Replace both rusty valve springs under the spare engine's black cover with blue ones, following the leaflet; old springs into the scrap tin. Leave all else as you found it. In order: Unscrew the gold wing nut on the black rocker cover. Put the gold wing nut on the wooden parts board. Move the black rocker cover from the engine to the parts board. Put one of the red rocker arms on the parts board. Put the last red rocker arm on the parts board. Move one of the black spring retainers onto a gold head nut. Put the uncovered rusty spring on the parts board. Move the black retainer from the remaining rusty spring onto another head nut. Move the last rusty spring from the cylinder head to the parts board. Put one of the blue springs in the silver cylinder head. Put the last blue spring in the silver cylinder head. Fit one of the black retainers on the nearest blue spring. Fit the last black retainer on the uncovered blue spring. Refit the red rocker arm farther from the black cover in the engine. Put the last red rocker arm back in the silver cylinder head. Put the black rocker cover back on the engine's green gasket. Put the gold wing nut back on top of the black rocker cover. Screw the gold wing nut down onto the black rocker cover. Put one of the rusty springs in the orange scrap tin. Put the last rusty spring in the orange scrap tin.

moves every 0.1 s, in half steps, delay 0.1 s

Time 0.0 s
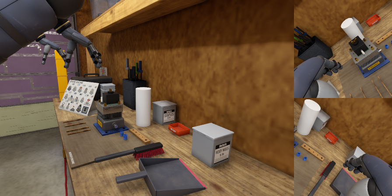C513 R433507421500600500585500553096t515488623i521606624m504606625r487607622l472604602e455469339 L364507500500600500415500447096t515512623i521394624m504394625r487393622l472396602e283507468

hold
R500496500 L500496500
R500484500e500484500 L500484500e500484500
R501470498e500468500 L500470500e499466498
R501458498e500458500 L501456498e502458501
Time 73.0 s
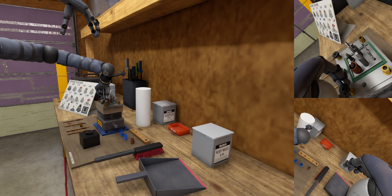C513 R433477421500600500585500553096t515488623i521606624m504606625r487607622l472604602e455439339 L433565505500600500555500417012t515466624i524440625m506437625r490457556l478458551e369496480

hold
hold
hold
L500498500t502481493i498509497m499511495
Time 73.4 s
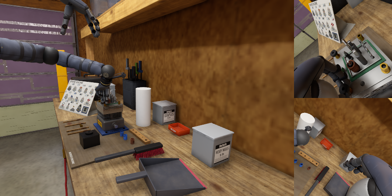C513 R433477421500600500585500553096t515488623i521606624m504606625r487607622l472604602e455439339 L433566505500600500555500417012t515466624i524440625m506437625r490457556l478458551e369498479

Lt500494498i499503499m500504498
L500496500t500501500i500499500m500499500
L500494500t500502500i500498500m500498500
L500484500t500502500i500497500m500497500
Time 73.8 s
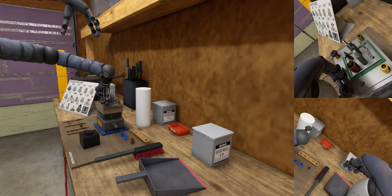C513 R433477421500600500585500553096t515488623i521606624m504606625r487607622l472604602e455439339 L433566505500600500555500417016t515468624i524439625m506436625r490457556l478458551e369497479

L500474500t500503500i500496500m500496500
L501462504t500506500i500494500m500495500r500502504l500501504
L501458513t500505500m500498500l500501503
L504466530r500502507l501502506
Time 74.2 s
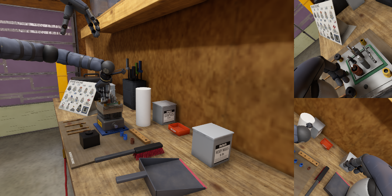C513 R433477421500600500585500553096t515488623i521606624m504606625r487607622l472604602e455439339 L433560506500600500555500417026t515473624i524434625m506431625r490458558l478459553e369495480

L508480546r500500504l500501503
L510500553r500500504l500500503
L507520550l500500502
L504532532r500500502
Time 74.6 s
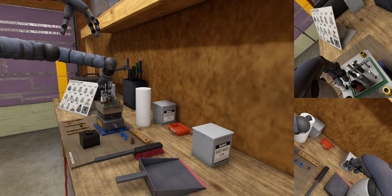C513 R433477421500600500585500553096t515488623i521606624m504606625r487607622l472604602e455439339 L435557515500600500556500417028t515475624i524432625m506431625r490459564l478460557e370494479

L503534513
L499532502r500501501l501500501e507508496
L501524498r500501501
L501514498
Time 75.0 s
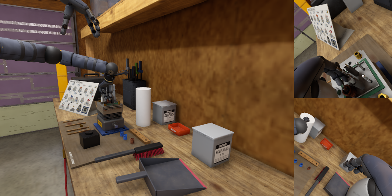C513 R433477421500600500585500553096t515488623i521606624m504606625r487607622l472604602e455439339 L435564518500600500555500417028t515475624i524432625m506431625r490459565l479461559e373497478

Lm501501500
hold
hold
Lt500497500i500504500m500504500
Lt500496500i500505500m500505500
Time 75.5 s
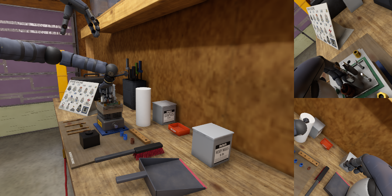C513 R433477421500600500585500553096t515488623i521606624m504606625r487607622l472604602e455439339 L435565518500600500556500417028t515475624i524432625m506432625r490460566l479460559e373497478

Li500505500m500505500
Lt500497500i500505500m500505500
Lt500497500i499505500m500505500
Lt500499501i499500500m500503500
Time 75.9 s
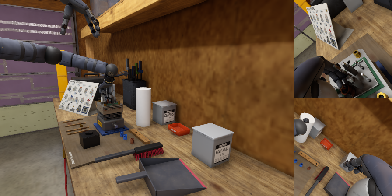C513 R433477421500600500585500553096t515488623i521606624m504606625r487607622l472604602e455439339 L435565518500600500556500417018t515471624i524438626m506437626r490460566l479460559e373497478

Lt500497499i499502499m500501499
Lt501492498i499505498m500503498r500500498l500500498
L502498501t501489497i499507498m500505498r500500497
L500486500t500492497i499505498m500504498r500500497l500500497
L500470500t500493498m500503499r500500497
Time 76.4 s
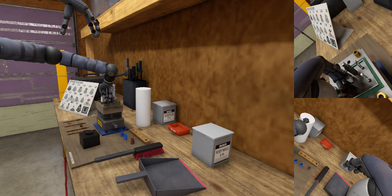C513 R433477421500600500585500553096t515488623i521606624m504606625r487607622l472604602e455439339 L435565518500600500555500417016t515470624i524438625m506438625r490460564l479460558e373497478

L500450500t501494498i500504499r500500497l501499498
L501436498r500500497l501499498
L502436494r500500497l500499498
L503448488i499503499l500500498
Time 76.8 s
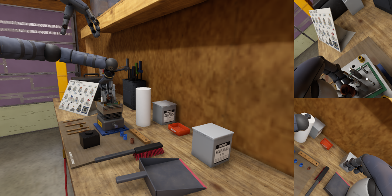C513 R433477421500600500585500553096t515488623i521606624m504606625r487607622l472604602e455439339 L435556518500600500555500417016t515470624i524439625m506439625r490460560l479460555e372493479

L510474470
L520498451500502500500r500499498l500499498
L528524429e522506489
L532542415
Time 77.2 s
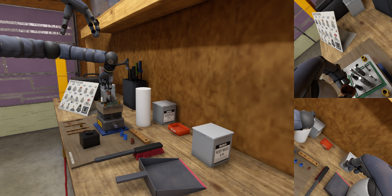C513 R433477421500600500585500553096t515488623i521606624m504606625r487607622l472604602e455439339 L438550510500600500555500416016t515470624i524438625m506439625r490459558l479459552e373491478

L533556412r499498499
L532564415500502500500
L531572419
L530576423e543536466
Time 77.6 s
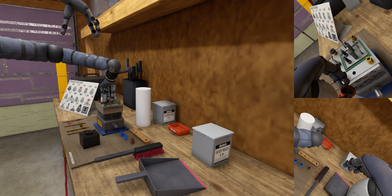C513 R433477421500600500585500553096t515488623i521606624m504606625r487607622l472604602e455439339 L444561494500600500554500416016t515470624i524438625m506439625r490458556l478458551e379496474

L528580427
L525582430500502500500
L524588436
L522592444
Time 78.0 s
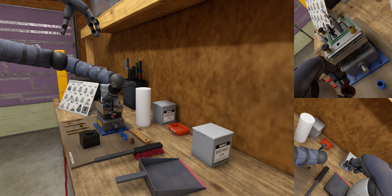C513 R433477421500600500585500553096t515488623i521606624m504606625r487607622l472604602e455439339 L451580476500600500553500415016t515470624i524438625m506439625r490458556l478458551e390509463

L517594453
L512592464500502500500t500492498i499504499m500504498
L506578479t501491498i499505499
L503560490e514528464
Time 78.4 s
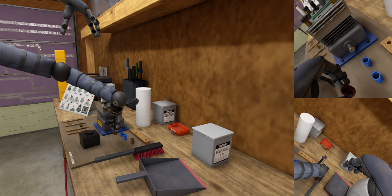C513 R433477421500600500585500553096t515488623i521606624m504606625r487607622l472604602e455439339 L454598468500600500553500415016t515470624i524439625m506439625r490458556l478458551e395518454

L501542498t501490497i499506498m500505498r500499499e509516474
L500530500l500500499
L500516500t501492498i500505499m500504499
Lt501493499i500504499m500503499
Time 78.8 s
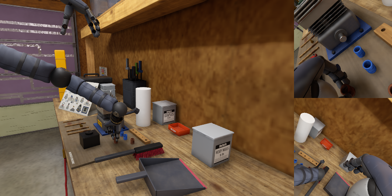C513 R433477421500600500585500553096t515488623i521606624m504606625r487607622l472604602e455439339 L454609466500600500552500415016t515469624i524439625m506439625r490457556l478458551e397523447

hold
Ll500500501
Li499503499r500500501
Lt501495498i499502499m500503499
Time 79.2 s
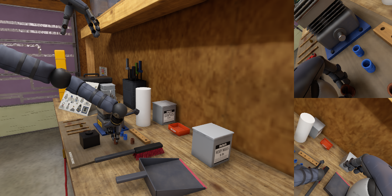C513 R433477421500600500585500553096t515488623i521606624m504606625r487607622l472604602e455439339 L454609466500600500552500415016t514470624i524439625m506439625r490457556l478458551e397524447

L500498500t500498500i500501500m500501500r500500499l500500499
Lt500501500i500499500m500499500r500500499l500500499
L500496500t500502500i500498500m500498500
L500494500t500503500i500497500m500496500
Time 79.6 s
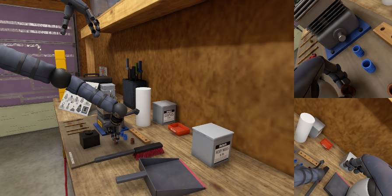C513 R433477421500600500585500553096t515488623i521606624m504606625r487607622l472604602e455439339 L454609466500600500552500415018t514471624i524438626m506438626r490457556l477458551e397523447

L500484500t500504500i500496500m500496500
L499474502500502500500i500494500m500495500r500500503l500500503
L499470510500510500500t501502500r500501503l501501504
L503470519500518500500r500502507l501502506
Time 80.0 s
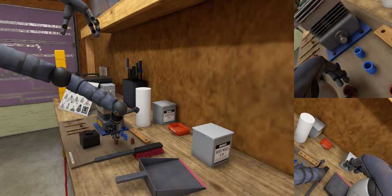C513 R433477421500600500585500553096t515488623i521606624m504606625r487607622l472604602e455439339 L455605467500600500551500414028t514475624i524432626m506432625r490457557l477458552e396521451

L505478541500526500500r500501503l501501503
L510484561500534500500r500503504
L511494572500536500500r500502503l500500502
L512500576500536500500r500501503
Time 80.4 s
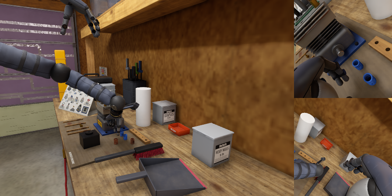C513 R433477421500600500585500553096t515488623i521606624m504606625r487607622l472604602e455439339 L456601475500600500535500406029t515475624i524431626m506431625r490459562l478460556e393518457

L511506567500534500500
L508506552501532498500r500499501l501500501
L504506532501524498500r500499501e488492515
L502502515500516500500
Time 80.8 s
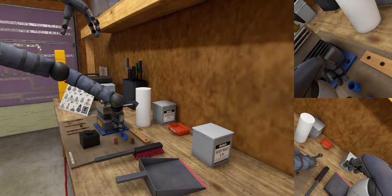C513 R433477421500600500585500553096t515488623i521606624m504606625r487607622l472604602e455439339 L458602489500600500510500401030t515475624i524431626m506431625r490460565l478460558e389517461

L501500504l500501501
hold
L501500498501500498500
L500500500
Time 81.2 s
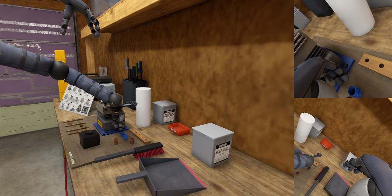C513 R433477421500600500585500553096t515488623i521606624m504606625r487607622l472604602e455439339 L458602491500600500503500400030t515475624i524431626m506431625r490460566l478461559e388516462

hold
hold
hold
L502514499
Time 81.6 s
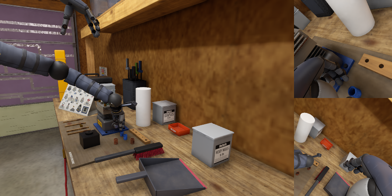C513 R433477421500600500585500553096t515488623i521606624m504606625r487607622l472604602e455439339 L458602491500600500503500400030t515475624i524431626m506431625r490460566l478461559e388516462

L504528499
L503532497
L500528500500500500500
L500518500
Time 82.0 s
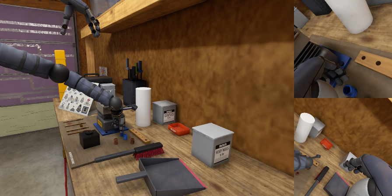C513 R433477421500600500585500553096t515488623i521606624m504606625r487607622l472604602e455439339 L459608491500600500503500400030t515475624i524431626m506431625r490460566l478461559e389519459

L500506500
hold
hold
Lt500496500i499505500m500505500
Lt500495500i499506500
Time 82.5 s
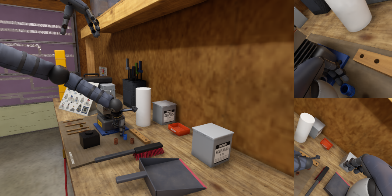C513 R433477421500600500585500553096t515488623i521606624m504606625r487607622l472604602e455439339 L459609491500600500503500400028t515475624i524432626m506432625r490460566l478461559e390521458

Lt500495500i500506500m500505500
Lt500496500i500506500m500506500
Lt500496500i500506500m500506500
Lt500499499i500502499m500501499
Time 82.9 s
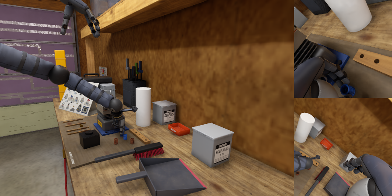C513 R433477421500600500585500553096t515488623i521606624m504606625r487607622l472604602e455439339 L459609491500600500503500400018t515471625i524438626m507438626r490460566l478461559e390521458

Lt500493498i499502499m500502498r500500499l501500499
Lt501489496i499503498m500503497r500500497l501500497
L500498500t501488497i499505498m499505498
L500486500i499506498r500500497l501500497
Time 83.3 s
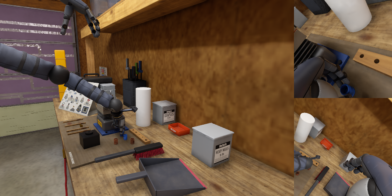C513 R433477421500600500585500553096t515488623i521606624m504606625r487607622l472604602e455439339 L459609491500600500503500400016t515469624i524438625m506438625r490460563l479461557e390521458

L500470500r500500497
L498452501500498500500m500506498l501500498
L497438503500494500500t501492498i499505499m500505498r500500497l500500498
L494420507500492500500t500493498i499504499m500504498l500500498e490450535
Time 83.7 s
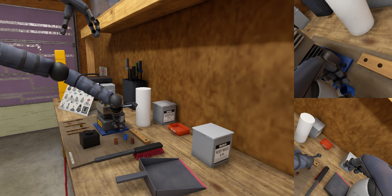C513 R433477421500600500585500553096t515488623i521606624m504606625r487607622l472604602e455439339 L459602491500600500504500400016t515469624i524439625m506438625r490460561l479461555e388517461

L491406510499490502500t500491498r500499497l500500498e486440536
L485398517499486502500i499505499l500499498e480442534
L480398521498484499500t501489497i499505498m500505498e476446533
L473400530498484499500r499499499l500499499e473446532
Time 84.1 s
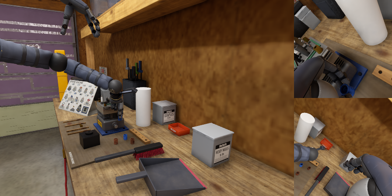C513 R433477421500600500585500553096t515488623i521606624m504606625r487607622l472604602e455439339 L457582494500600500513500401016t515469624i523439626m506438625r490459558l479460552e385506469

L470404535499482502500l500499499
L464408540499480502500r500499499
L461414545500480500500
L455420552500478500500
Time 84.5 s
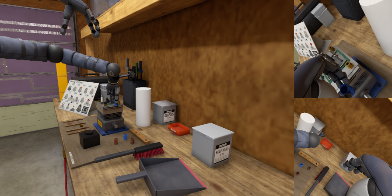C513 R433477421500600500585500553096t515488623i521606624m504606625r487607622l472604602e455439339 L449561502500600500526500404016t515469624i523439625m506438625r490458557l478459551e378495475

L452428555499476502500t500490497r499499499l500499500
L450446555499472502500t500494498i500504499m500504499e478472513
L455466552500472500500e481480507
L466494540500476500500t500493498
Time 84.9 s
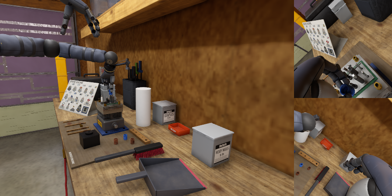C513 R433477421500600500585500553096t515488623i521606624m504606625r487607622l472604602e455439339 L439548513500600500544500410016t515470624i524439625m506438625r489457556l478458551e372488479

L479516525499480502500
L490530512500486500500
L497532503502494501500
L500520500
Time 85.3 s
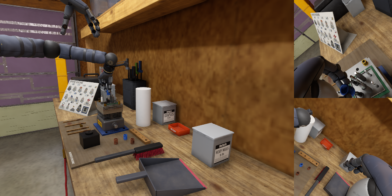C513 R433477421500600500585500553096t515488623i521606624m504606625r487607622l472604602e455439339 L435552518500600499555500417016t515470624i524439625m506438625r489457556l478458551e371489479

L499506498
hold
L498500499
L500502500
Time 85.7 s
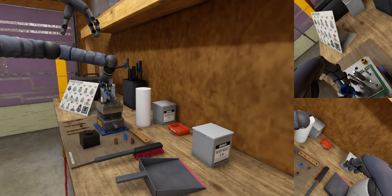C513 R433477421500600500585500553096t515488623i521606624m504606625r487607622l472604602e455439339 L435553518500600500555500417016t515470624i524439625m506438625r489457556l478458551e371491479

L502514501
L502528501
L499540502
L499544502
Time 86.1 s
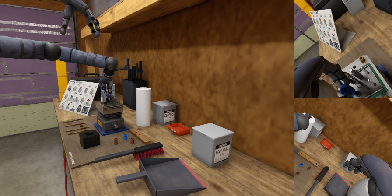C513 R433477421500600500585500553096t515488623i521606624m504606625r487607622l472604602e455439339 L435557518499600500555500417016t515470624i524439625m506438625r489457556l478458551e372492479

L500540500
L501532498
L500518500
Lt501491498i499504499
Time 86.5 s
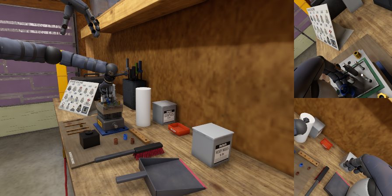C513 R433477421500600500585500553096t515488623i521606624m504606625r487607622l472604602e455439339 L435565518499600500555501417016t515470624i524439625m506438625r489457556l478458551e373497478

L500500500499500498500
Lt501490498m501505498
L502500501500500500500i499505499
L502500501t501489497
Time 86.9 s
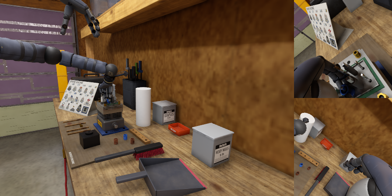C513 R433477421500600500585500553096t515488623i521606624m504606625r487607622l472604602e455439339 L435566518500600500555500417016t515469624i524439625m506438625r489457556l478458551e373497478

Lm500505498
Lt501492498i499504499m500504499
Lt500497499i500501499m500501499
L502498501t500501500i500499500m500499500
